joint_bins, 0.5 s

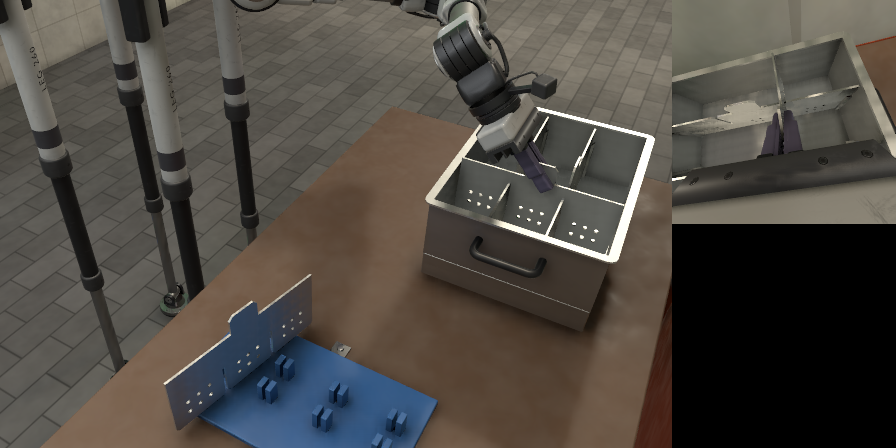R joints -30 82 86 117 136 83 -72, 772 -244 159, 65 -17 -74, -25 -97 0, 3. Torso joints 630. Base. Camera 662 -1046 688, -19 75 -63, 97 25 1

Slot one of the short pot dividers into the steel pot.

128 124 134 126 133 124 128 74 128 128 128 128
